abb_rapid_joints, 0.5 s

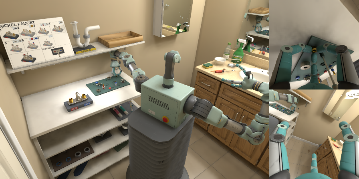R joints 41 46 19 117 -91 101 -133, 398 -249 293, 29 95 -9, 95 -30 -4, 142, tips 0 -82 147, 71 41 147, -71 41 147. L joints 98 53 97 29 -62 -131 98, 275 738 15, -13 -26 -96, 68 -72 10, 15, tips 0 16 133, 13 -8 133, -13 -8 133. Torso joints 247. Base. Camera -793 -466 861, 63 56 -54, 66 -75 -1
T_ROB_R: MoveAbsJ [41.5,45.7,19.2,116.6,-90.6,100.8,-133.2], vmax, fine, tool0;
T_ROB_R: g_MoveTo 142.1;
T_ROB_R: Set_thumb [0.0,-81.8,146.7];
T_ROB_R: Set_index [70.7,40.8,146.7];
T_ROB_R: Set_middle [-70.7,40.8,146.7];
T_ROB_L: MoveAbsJ [98.3,53.3,97.0,28.9,-62.2,-130.5,97.8], vmax, fine, tool0;
T_ROB_L: g_MoveTo 14.8;
T_ROB_L: Set_thumb [0.0,15.6,132.7];
T_ROB_L: Set_index [13.3,-7.6,133.0];
T_ROB_L: Set_middle [-13.1,-7.7,133.1];
Set_torso [246.7];
Set_base [0.0,0.0,0.0];

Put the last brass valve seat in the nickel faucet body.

T_ROB_L: g_MoveTo 0.0;
T_ROB_L: Set_thumb [0.0,10.3,128.9];
T_ROB_L: Set_index [5.2,-3.0,127.0];
T_ROB_L: Set_middle [-3.6,-2.2,126.8];
Set_base [-0.2,0.0,0.0];
